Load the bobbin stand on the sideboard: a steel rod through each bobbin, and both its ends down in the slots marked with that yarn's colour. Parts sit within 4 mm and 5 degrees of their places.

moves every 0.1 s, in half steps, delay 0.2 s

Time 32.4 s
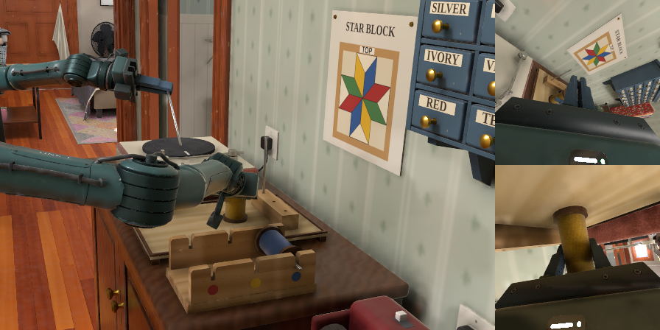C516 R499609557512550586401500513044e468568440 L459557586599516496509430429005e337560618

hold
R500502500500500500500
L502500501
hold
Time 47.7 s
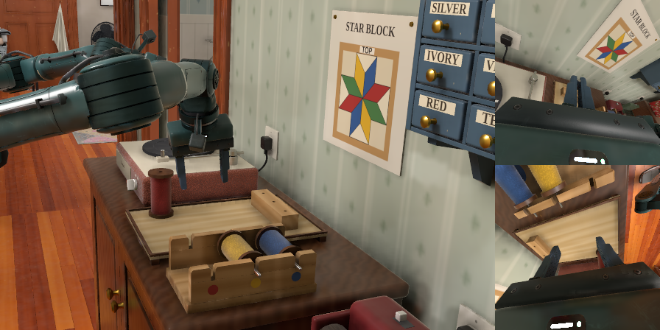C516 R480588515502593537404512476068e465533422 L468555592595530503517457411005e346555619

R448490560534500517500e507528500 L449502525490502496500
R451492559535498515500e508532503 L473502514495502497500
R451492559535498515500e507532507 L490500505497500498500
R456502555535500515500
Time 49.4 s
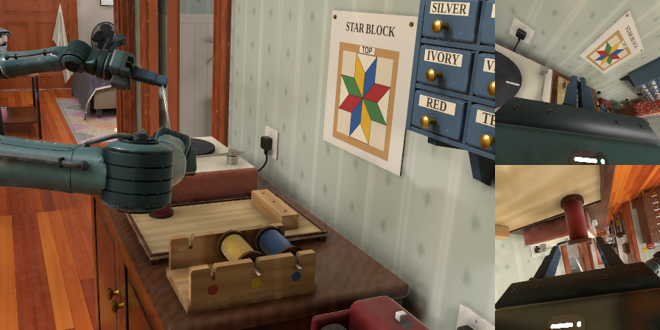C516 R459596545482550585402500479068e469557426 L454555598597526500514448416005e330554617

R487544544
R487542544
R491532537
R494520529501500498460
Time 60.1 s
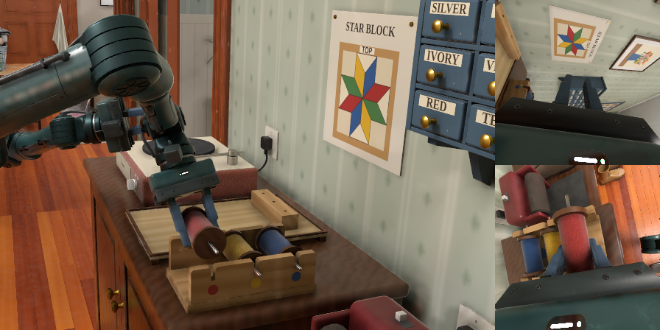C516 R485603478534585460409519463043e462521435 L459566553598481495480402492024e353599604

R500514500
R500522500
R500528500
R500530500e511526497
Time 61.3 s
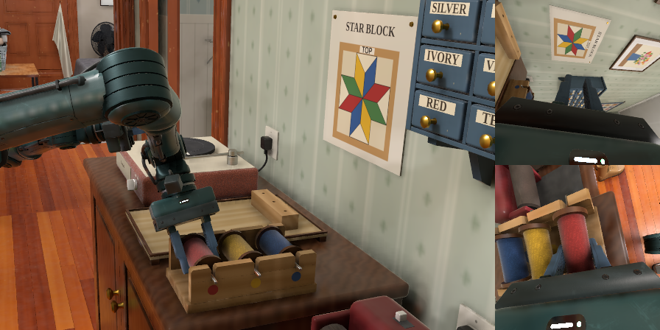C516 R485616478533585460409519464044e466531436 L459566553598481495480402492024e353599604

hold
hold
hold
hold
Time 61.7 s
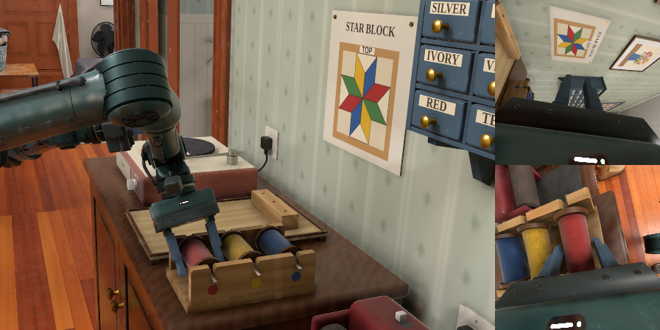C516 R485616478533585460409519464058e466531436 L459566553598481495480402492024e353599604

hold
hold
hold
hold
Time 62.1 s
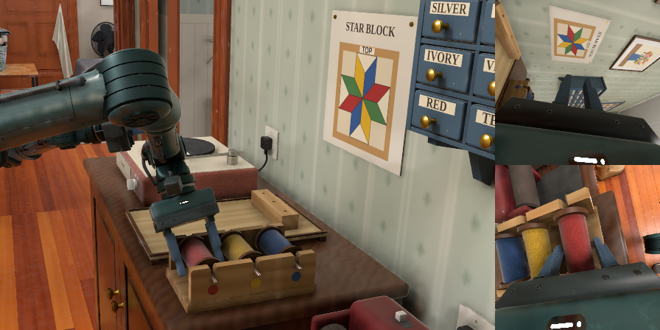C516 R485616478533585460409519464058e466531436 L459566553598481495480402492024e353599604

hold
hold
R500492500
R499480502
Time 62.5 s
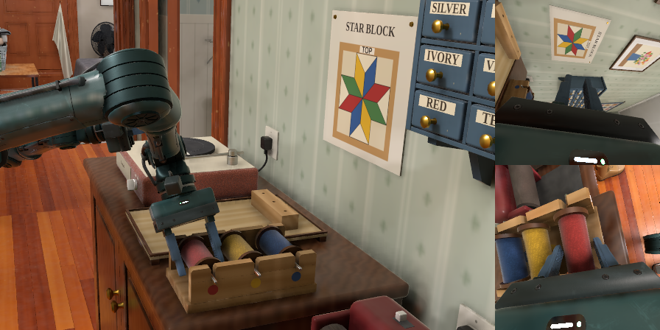C516 R485616478533585460409519464058e466531436 L459566553598481495480402492024e353599604

R499462502
R498448503
R494434510
R491424522
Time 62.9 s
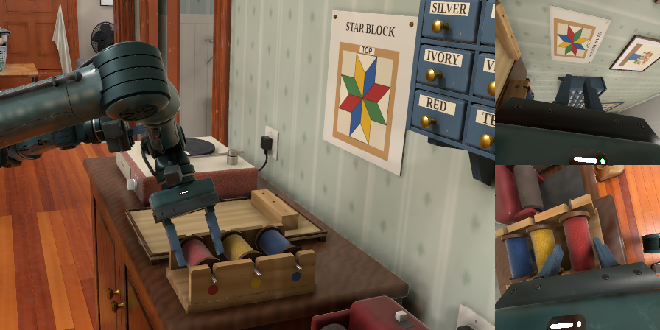C516 R485609479533585460409519464058e465527434 L459566553598481495480402492024e353599604

R485418535
R481418542
R478418546
R481422545e476462534
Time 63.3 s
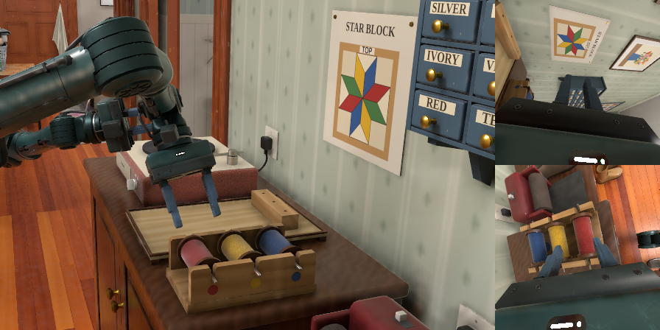C516 R482592486534585460409519464058e461520437 L459566553598481495480402492024e353599604

R483436539
R486452529
R493474515
hold
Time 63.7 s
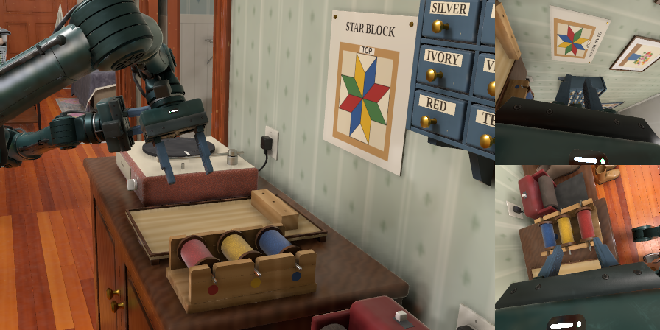C516 R478578494533585460409519464058e457513443 L459566553598481495480402493024e353600604

hold
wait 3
R500502500
hold
hold
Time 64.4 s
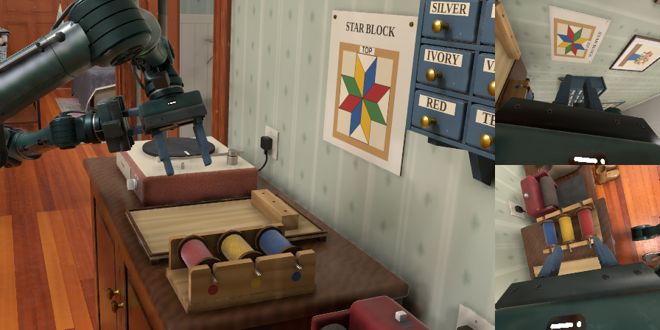C516 R478577495533585460409519464058e457513444 L459566553598481495480402492024e353599604

hold
hold
hold
hold
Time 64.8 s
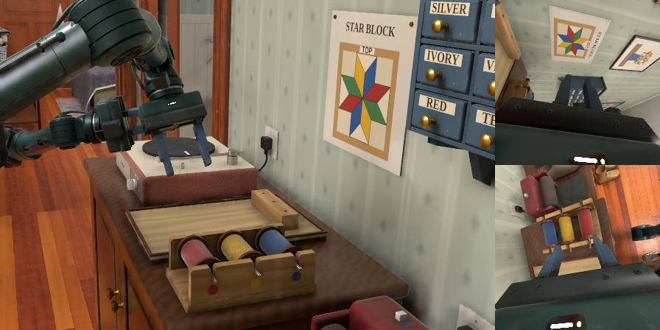C516 R478577495533585460409519464058e457513444 L459566553598481495480402492024e353599604

hold
hold
hold
hold
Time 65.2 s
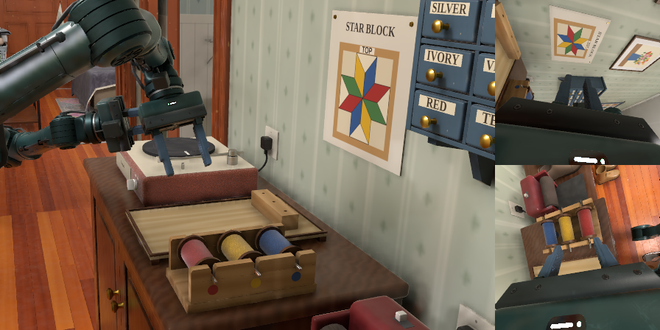C516 R478577495533585460409519464058e457513444 L459566553598481495480402492024e353599604

done
